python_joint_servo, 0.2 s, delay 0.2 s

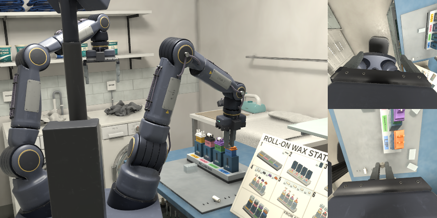R joints -8 4 -69 101 3 59 -83, 256 -535 189, 14 5 -99, 34 -94 0, 15. L joints -50 34 2 49 -14 113 48, 374 -55 457, 0 0 -100, 0 -100 0, 110. Torso joints 577. Base. Camera -1096 -148 622, 98 -10 -20, -11 -99 -4
right.servo_j([-0.133, 0.069, -1.209, 1.764, 0.054, 1.025, -1.453])
right.gripper.move(0.015)
left.servo_j([-0.879, 0.592, 0.029, 0.855, -0.249, 1.965, 0.841])
left.gripper.move(0.110)
torso.move(0.577)
base.move(0.000, 0.000, 0.000)

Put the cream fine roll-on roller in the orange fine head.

right.servo_j([0.069, 0.299, -1.094, 1.520, 0.373, 1.154, -1.589])
right.gripper.move(0.012)
left.servo_j([-0.880, 0.590, 0.029, 0.857, -0.249, 1.965, 0.842])
